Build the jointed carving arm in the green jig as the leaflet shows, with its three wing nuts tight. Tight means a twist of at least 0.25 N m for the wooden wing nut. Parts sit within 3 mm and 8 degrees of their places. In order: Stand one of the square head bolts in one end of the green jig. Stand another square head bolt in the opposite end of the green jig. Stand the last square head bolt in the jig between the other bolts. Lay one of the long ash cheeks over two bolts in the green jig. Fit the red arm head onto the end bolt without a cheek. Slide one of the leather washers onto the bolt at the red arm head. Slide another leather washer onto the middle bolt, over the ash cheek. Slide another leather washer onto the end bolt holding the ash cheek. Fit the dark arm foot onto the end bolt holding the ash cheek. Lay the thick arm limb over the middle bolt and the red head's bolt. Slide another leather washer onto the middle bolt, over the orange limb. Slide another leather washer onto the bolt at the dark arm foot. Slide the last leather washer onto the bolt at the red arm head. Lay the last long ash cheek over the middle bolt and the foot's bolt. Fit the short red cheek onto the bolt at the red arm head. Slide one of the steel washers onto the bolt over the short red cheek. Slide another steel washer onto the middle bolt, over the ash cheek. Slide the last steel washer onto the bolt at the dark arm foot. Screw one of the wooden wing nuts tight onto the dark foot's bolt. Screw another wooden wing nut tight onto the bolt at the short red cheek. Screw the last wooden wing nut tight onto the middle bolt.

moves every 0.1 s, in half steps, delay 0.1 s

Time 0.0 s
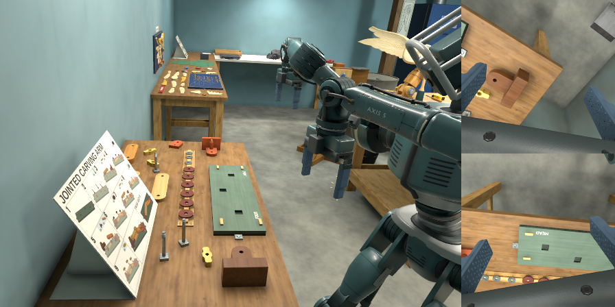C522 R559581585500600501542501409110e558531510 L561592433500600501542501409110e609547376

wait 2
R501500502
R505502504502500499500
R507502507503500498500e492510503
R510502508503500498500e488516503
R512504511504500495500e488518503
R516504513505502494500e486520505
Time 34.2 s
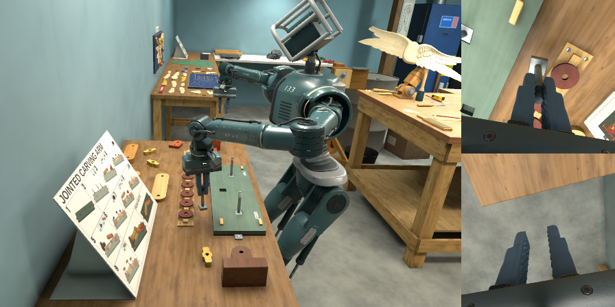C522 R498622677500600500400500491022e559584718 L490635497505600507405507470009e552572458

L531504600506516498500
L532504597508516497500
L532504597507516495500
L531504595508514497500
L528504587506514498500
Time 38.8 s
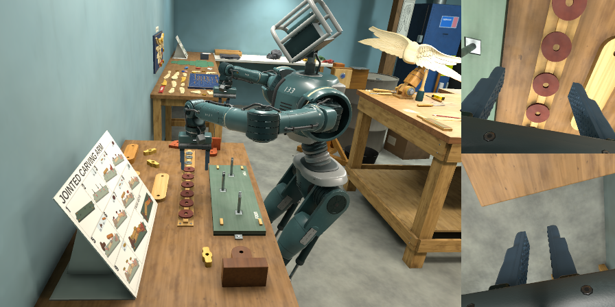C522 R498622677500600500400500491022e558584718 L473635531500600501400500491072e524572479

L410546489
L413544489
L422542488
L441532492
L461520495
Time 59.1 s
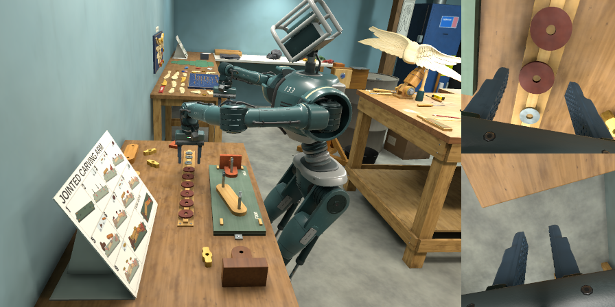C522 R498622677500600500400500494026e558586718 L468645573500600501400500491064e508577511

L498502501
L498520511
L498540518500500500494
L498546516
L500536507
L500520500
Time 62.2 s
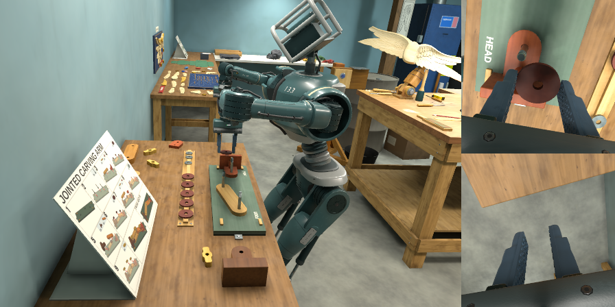C522 R498622677500600500400500494026e558587718 L505632573501600491400500491046e511566503

L527504479
L524504481500498500500
L517506489
L508510494
L503512498
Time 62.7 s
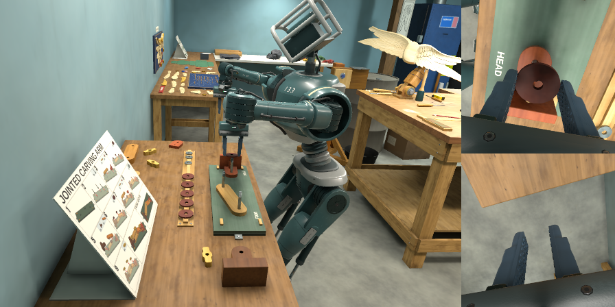C522 R498622677500600500400500494026e558587718 L511633568501600491400500490046e512567499

L500516500
L498528501
L499536503
L500538500511500502500e505520487
L501538497521500503500
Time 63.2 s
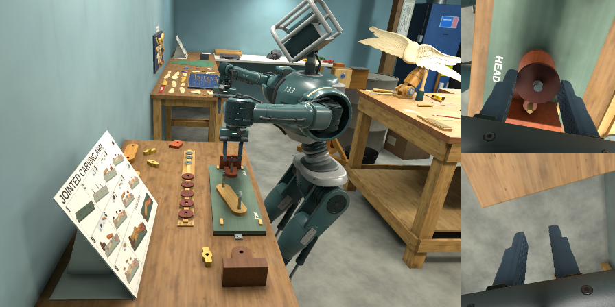C522 R498622677500600500400500494026e558587718 L511640569501600491400500490046e512571499

L501538497516500502500
L499538498
L498530501
L500520500
hold
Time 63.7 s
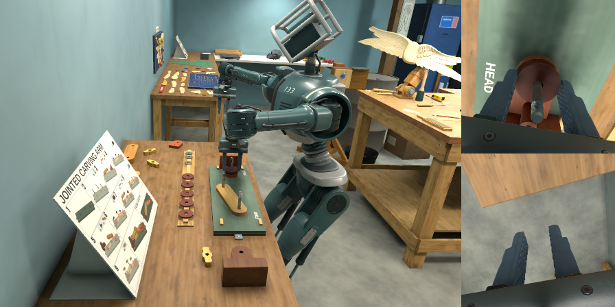C522 R498622677500600500400500494026e558587718 L511649568500600500401500490046e514577495

L500502500
hold
hold
L500500500501502502514
hold
L500500500500500500500
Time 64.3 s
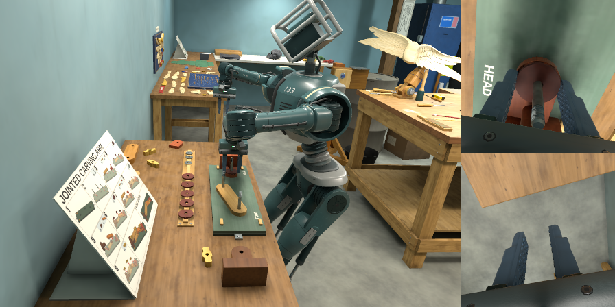C522 R498622677500600500400500494026e558587718 L511650568499600501400499491052e514577495

hold
L500486500
L500460500
L498434501
L497414499
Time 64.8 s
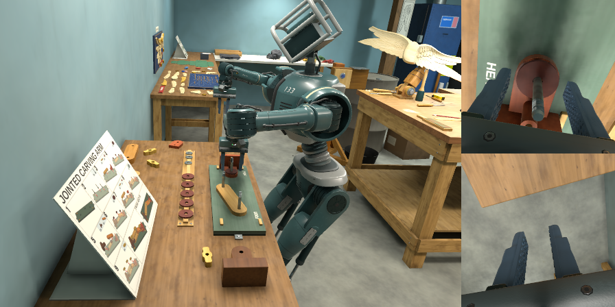C522 R498622677500600500400500494026e558587718 L511644568499600501400500490060e514573494

L478414493500500500506
L447428486e511460488
L420464479e508480490
L409508477e501508497
L408542475e496528501
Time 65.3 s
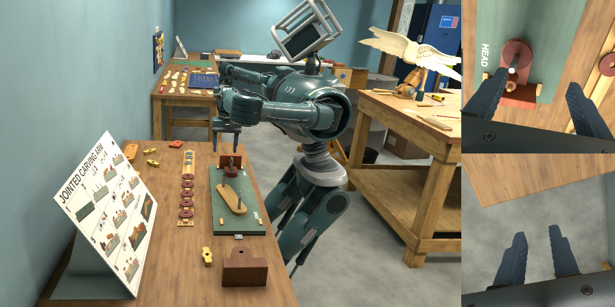C522 R498622677500600500400500494026e558587718 L498628565499600501400499491066e516566492

L410554474500500500500e491534511
L411556476e490532514
L415554478
L429546481
L449534486
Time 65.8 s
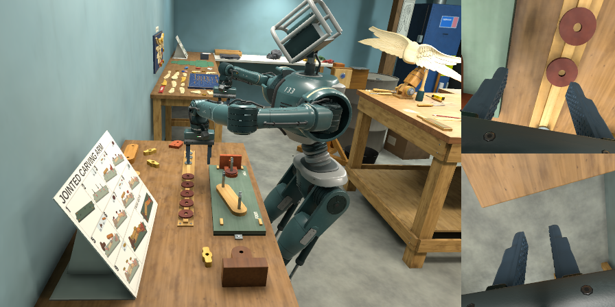C522 R498622677500600500400500494026e557587718 L474641558500600501400500490066e514575496

L471522493
hold
hold
L500500500
hold
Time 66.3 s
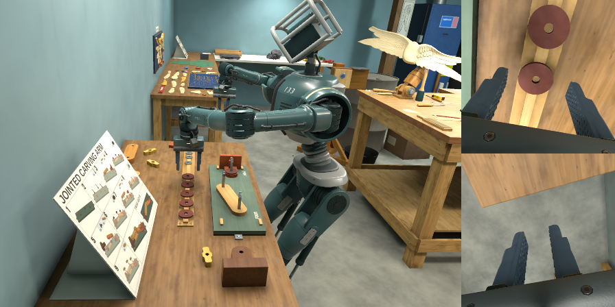C522 R498622677500600500400500494026e557587718 L469645557500600501400500491066e513577497

L499512506
L498532518
L499544523500500500492
L499540513
L499528506500500500500
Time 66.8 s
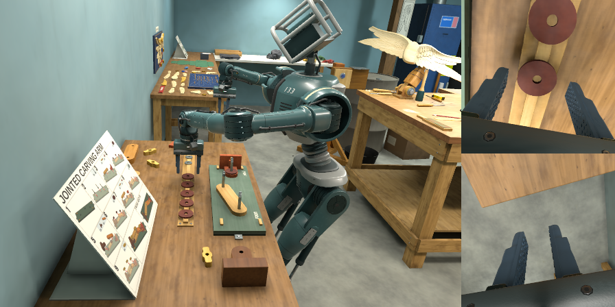C522 R498622677500600500400500494026e557587718 L469652560500600501400500491058e512581501

hold
L500502500
L500500500500500500460
L500500500500500500460
L500500500500500500460
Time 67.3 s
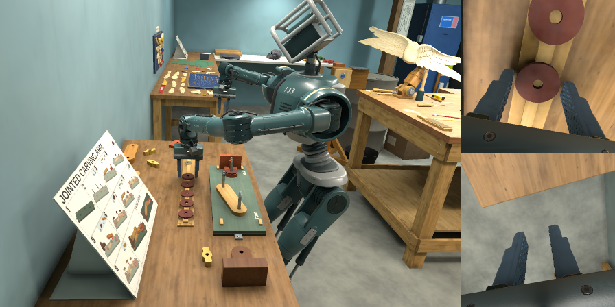C522 R498622677500600500400500494026e557587718 L469655560500600501400500490047e511582501

L500500500500500500490
L502496499500500500490
L503476498500500500490e501480494
L508450494
L530432480497500499500
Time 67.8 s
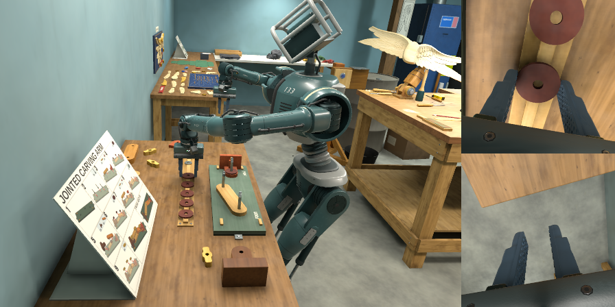C522 R498622677500600500400500494026e558587718 L469649560500600501400500490046e512578500

L550426463494500499500
L568436451492500498500
L578452444492500498500
L582466442492500498500e542470437
L580476443492500496500e542472445
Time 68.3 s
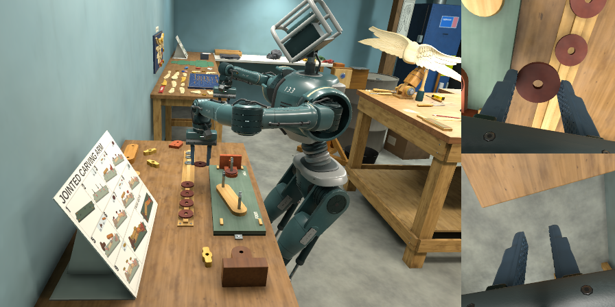C522 R498622677500600500400500494026e558587718 L485635549499600495400499491046e521568484

L562486456493500497500
L543492471
L521496485
L507498495499500498500
hold
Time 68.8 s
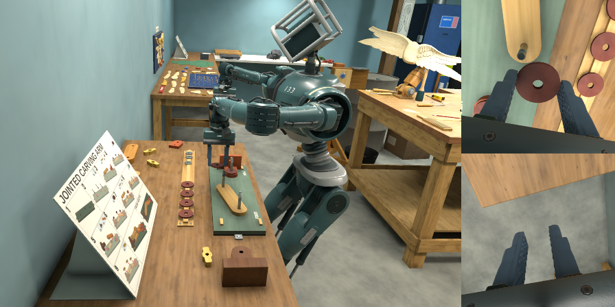C522 R498622677500600500400500494026e558586718 L498631540500600491400500491046e527566477

hold
hold
L510502490
L524504481
L527506479
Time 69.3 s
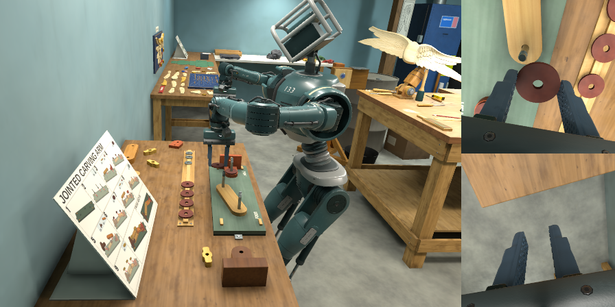C522 R498622677500600500400500494026e558586718 L500632538501600491400500491046e528566475

L524506481
L517506489499498498500
L508508494
L502512499
L500518500
